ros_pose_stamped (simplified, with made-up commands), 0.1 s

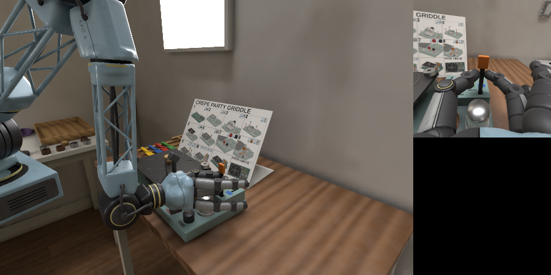R 449 -468 136, 93 -36 -8, -36 -93 3, 8, tips 0 -17 176, 30 106 170, 0 14 178, -30 106 170. Base. Camera -57 -807 484, 75 56 -34, 59 -81 -3
pose: {position: {x: 0.4489, y: -0.4681, z: 0.1358}, orientation: {x: 0.725, y: -0.125, z: 0.663, w: 0.137}}
gripper: {position: 0.0081}
thumb: {thumb_x: 0.0000, thumb_y: -0.0169, thumb_z: 0.1761}
index: {index_x: 0.0303, index_y: 0.1061, index_z: 0.1701}
middle: {middle_x: 0.0000, middle_y: 0.0144, middle_z: 0.1785}
ring: {ring_x: -0.0303, ring_y: 0.1061, ring_z: 0.1703}
base: {forward: 0.0000, left: 0.0000, turn_left: 0.000}

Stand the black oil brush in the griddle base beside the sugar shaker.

pose: {position: {x: 0.4484, y: -0.4674, z: 0.1356}, orientation: {x: 0.725, y: -0.125, z: 0.663, w: 0.137}}
gripper: {position: 0.0095}
thumb: {thumb_x: 0.0000, thumb_y: -0.0175, thumb_z: 0.1759}
index: {index_x: 0.0303, index_y: 0.1060, index_z: 0.1700}
middle: {middle_x: 0.0000, middle_y: 0.0145, middle_z: 0.1780}
ring: {ring_x: -0.0303, ring_y: 0.1053, ring_z: 0.1706}
